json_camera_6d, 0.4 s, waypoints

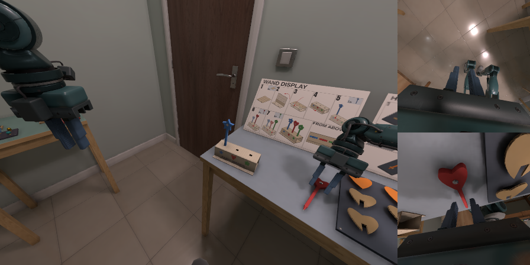R 388 172 443, -48 87 11, 61 42 -67, 29. L -278 23 312, 0 84 54, 100 1 0, 23. Base. Head 0 32. Camera 417, 0 -85 -53
{"right": {"position": [0.388, 0.172, 0.443], "rotation": [0.633, 0.254, 0.732, 0.607, 0.424, -0.672], "gripper": 0.029}, "left": {"position": [-0.278, 0.023, 0.312], "rotation": [0.009, -0.540, 0.842, 1.000, 0.009, -0.005], "gripper": 0.023}, "base": [0.000, 0.000, 0.000], "head": [0.008, 0.558]}

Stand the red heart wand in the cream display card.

{"right": {"position": [0.381, 0.196, 0.452], "rotation": [0.629, 0.252, 0.735, 0.613, 0.421, -0.669], "gripper": 0.025}, "left": {"position": [-0.278, 0.023, 0.312], "rotation": [0.008, -0.540, 0.842, 1.000, 0.009, -0.004], "gripper": 0.023}, "base": [0.000, 0.000, 0.000], "head": [0.008, 0.558]}
